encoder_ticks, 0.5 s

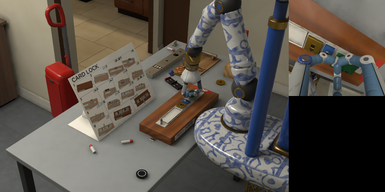R joints 3 16 -15 137 13 28 62, 357 -82 74, 1 3 -100, -2 -100 -3, 4, tips 0 -13 132, 8 6 131, -6 5 131. Torso joints 580. Base. Camera -417 1313 1151, 49 -66 -56, -80 -60 0
2080,2231,1873,3604,2194,2371,2753,4,0,-13,132,8,6,131,-6,5,131,580,0,0,2048

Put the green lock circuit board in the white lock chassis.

2105,2253,1892,3609,2228,2343,2714,0,0,-9,130,6,4,129,-3,1,128,580,0,0,2048
